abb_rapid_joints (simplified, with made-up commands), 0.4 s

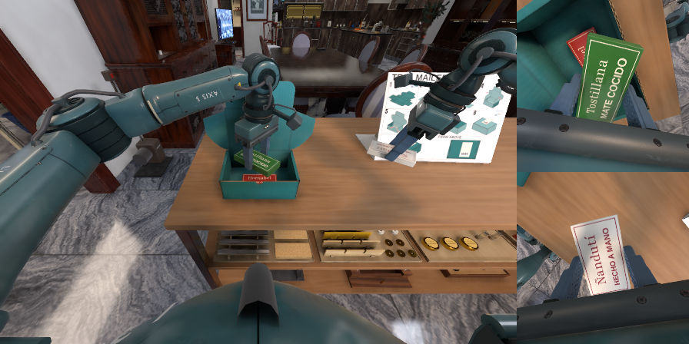R joints 115 66 -101 96 -74 89 -24, 472 -340 978, 12 17 -98, 81 -59 0, 55. L joints 94 10 -81 78 -90 102 -61, 488 5 935, 2 4 -100, -78 63 1, 55. Torso joints 290. Base. Head 0 42. Camera 113 0 1225, 74 0 -67, 0 -100 0
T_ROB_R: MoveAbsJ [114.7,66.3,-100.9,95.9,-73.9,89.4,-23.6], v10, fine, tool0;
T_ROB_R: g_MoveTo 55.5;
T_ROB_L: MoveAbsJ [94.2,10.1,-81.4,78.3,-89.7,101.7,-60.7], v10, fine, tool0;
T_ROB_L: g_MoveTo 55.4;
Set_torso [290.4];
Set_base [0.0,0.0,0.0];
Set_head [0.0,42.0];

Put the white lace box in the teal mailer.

T_ROB_R: MoveAbsJ [110.8,60.7,-98.8,95.7,-70.1,89.1,-42.5], v150, fine, tool0;
T_ROB_R: g_MoveTo 46.4;
T_ROB_L: MoveAbsJ [94.6,7.8,-82.2,74.5,-89.9,102.2,-36.1], v40, fine, tool0;
T_ROB_L: g_MoveTo 45.9;
Set_base [0.1,-0.2,0.0];
